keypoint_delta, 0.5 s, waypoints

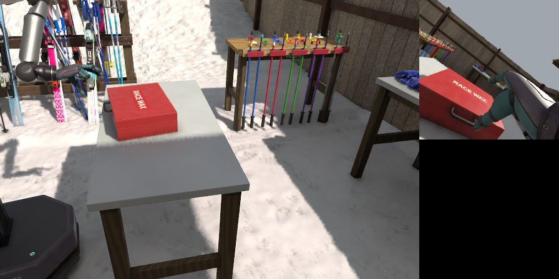R -496 487 1232, 63 74 24, 69 -68 27, 96, tips 15 -12 123, 23 101 126, 7 106 125, -10 40 66, -21 39 60. Base. Camera 1471, 1 52 85, 100 -3 0

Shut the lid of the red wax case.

done
